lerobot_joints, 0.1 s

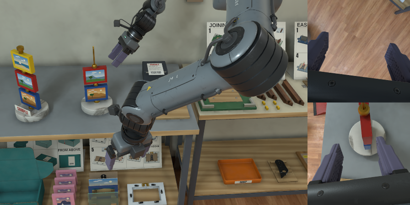R joints 52 57 -106 109 2 -35 -102, 450 -199 239, 58 27 -76, 43 -90 0, 56. L joints -21 83 -27 117 -31 -14 -130, 287 374 243, 22 -27 -94, -78 -62 0, 94. Torso joints 712. Base. Camera 140 1102 953, 8 -82 -57, -99 -13 4
{"right_j1.pos": 52.4, "right_j2.pos": 56.9, "right_j3.pos": -106.5, "right_j4.pos": 108.9, "right_j5.pos": 1.8, "right_j6.pos": -35.0, "right_j7.pos": -102.1, "right_grip.pos": 59, "left_j1.pos": -21.1, "left_j2.pos": 82.7, "left_j3.pos": -26.7, "left_j4.pos": 116.6, "left_j5.pos": -30.6, "left_j6.pos": -13.7, "left_j7.pos": -130.4, "left_grip.pos": 100, "t1.pos": 712.4, "forward.pos": 0.0, "left.pos": 0.0, "turn_left.pos": 0.0}

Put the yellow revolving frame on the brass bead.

{"right_j1.pos": 46.3, "right_j2.pos": 57.4, "right_j3.pos": -109.5, "right_j4.pos": 110.5, "right_j5.pos": 14.0, "right_j6.pos": -37.5, "right_j7.pos": -108.6, "right_grip.pos": 59, "left_j1.pos": -21.1, "left_j2.pos": 82.7, "left_j3.pos": -26.7, "left_j4.pos": 116.6, "left_j5.pos": -30.6, "left_j6.pos": -13.7, "left_j7.pos": -130.4, "left_grip.pos": 100, "t1.pos": 712.4, "forward.pos": 0.0, "left.pos": 0.1, "turn_left.pos": 0.0}
